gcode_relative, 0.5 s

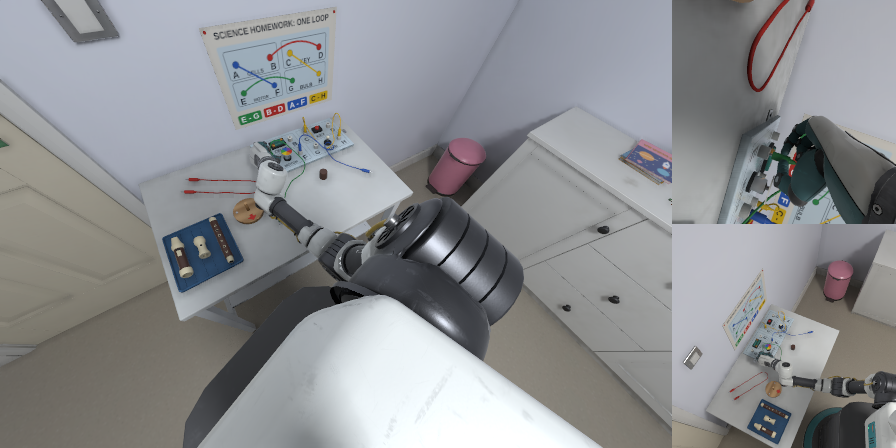R 606 -428 50, 29 -85 -44, 95 32 0, 1, tips 17 34 106, 19 56 109, 6 45 62, -10 43 56, -22 42 51. Base. Head -52 57. Camera 76 -58 640, 26 -43 -86, -78 -62 7

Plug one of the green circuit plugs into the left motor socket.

G91 G1 X1.2 Y0.0 Z2.7 A-0.1 B-0.3 C0.1 S0.0
